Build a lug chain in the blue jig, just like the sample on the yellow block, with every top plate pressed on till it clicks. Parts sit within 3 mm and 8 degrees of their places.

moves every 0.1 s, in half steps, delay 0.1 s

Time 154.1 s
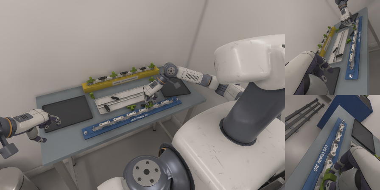C543 R521662409499600498411498455001t515535624i516557625m507545563r490543556l478542550e621626411 L424628332513597522451526417034t515487624i515420625m507457574r490460566l478461560e437593230

R502512501500502500500
R502512501e503498500
R500510500
R500508500
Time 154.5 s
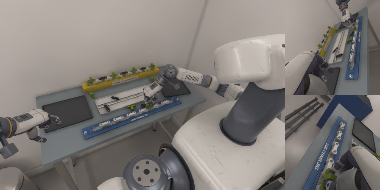C543 R521664409499600498410498456001t515535624i516557625m507545563r490543556l478542550e622627411 L424628332513597522451526417034t515487624i515420625m507457574r490460566l478461560e437593230

hold
R500502500
hold
hold
R500510500
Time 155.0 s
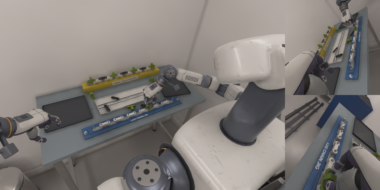C543 R521665409499600498410498456001t515535624i516557625m507545563r490543556l478542550e622627411 L424628332513597522451526417034t515487624i515420625m507457574r490460566l478461560e437593230

R500520500t504526488
R500524500
R500530500
R500530500
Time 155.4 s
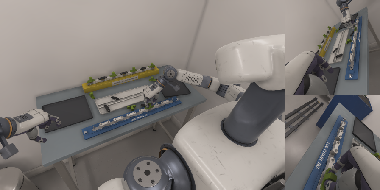C543 R521666409498600499410498456001t515535623i516557625m507545563r490543556l478542550e622628411 L425628332513597522451526417034t515487624i515420625m507457574r490460566l478461560e437593230

R500526500t503525490i505476488
R502516501
R502506501
R502502501
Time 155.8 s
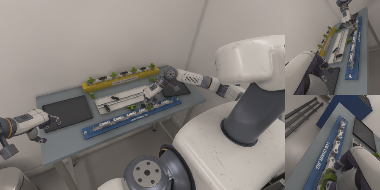C543 R521666409498600499410498456001t515534623i516557624m507545563r490543556l478542550e622628411 L424628332513597522451526417034t515487624i515420625m507457574r490460566l478461560e437593230

R502498501
hold
hold
hold
hold
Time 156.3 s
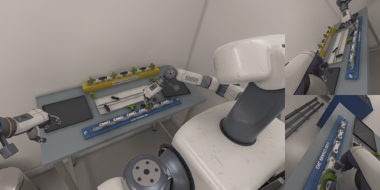C543 R521666409499600498410498456002t515534624i516557625m507545563r490543556l478542550e622627411 L424628332513597522451526417034t515487624i515420625m507457574r490460566l478461560e437593230

Rt501513496i502487495
Rt500501500i500499500
Rt500498500i500502500
R500500500t500496500i500504500
Rt500494500i499507500m500500502r500499502l500499501
Rt500494500i499508500m500500504r500497503l501498505
Rt500493501i499505501m499499507r500499505l500498504
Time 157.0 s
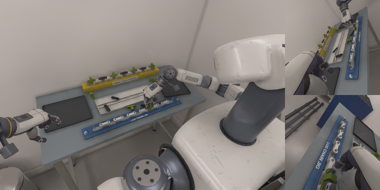C543 R521665409499600498410498456008t515531623i516562625m507545564r490542557l478541551e622627411 L424628332513597522451526417034t515487624i515420625m507457574r490460566l478461560e437593230

Rt500493501i499505501m499499504r500499503l501498506
Rt500495501m500498505r500501505
Rt500498501m500500505r500499505l501500504
R500498500t500501500i500499500r500499505l500500502
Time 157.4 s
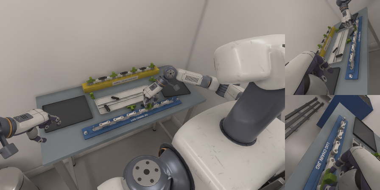C543 R521665409499600498410498456016t515524624i515568626m506543570r490541562l479539557e622627411 L424628332513597522451526417034t515487624i515420625m507457574r490460566l478461560e437593230

R500496500t500502500m500500502l500500502
R500486500t500503500m500500501l500500501
R500474500t500502500
R501460508501502498500t500501500
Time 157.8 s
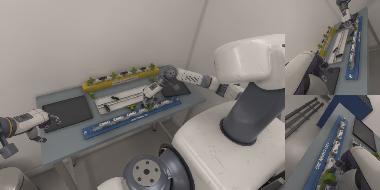C543 R521664409499600498410498456014t515526624i515567626m507543574r490540566l479539560e622626411 L424628332513597522451526417034t515487624i515420625m507457574r490460566l478461560e437593230

R502452525504506498500
R503452549508512496500
R507466576512518495500
R507480595514522493500
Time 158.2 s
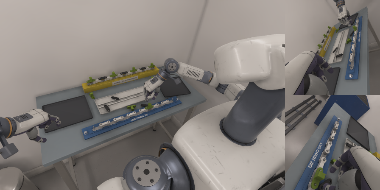C543 R522655416501600503408502461014t515527624i515567626m507543574r490540566l479539560e621621413 L424628332513597522451526417034t515487624i515420625m507457574r490460566l478461560e437593230

R508494603518526491500e492474509
R508498603521528491500e489474509
R508500606521528491500e488478508
R508500606521528491500e484480507
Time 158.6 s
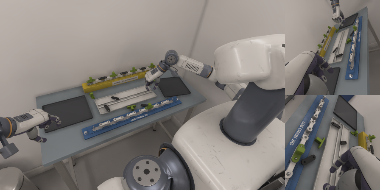C543 R524653438508599514403511479014t515527624i515567626m507543574r490540566l479539560e619616415 L424628332513597522451526417034t515487624i515420625m507457574r490460566l478461560e437593230

R510502607521530491500
R508502606522530492500
R508504606522528492500
R506508602519526493500
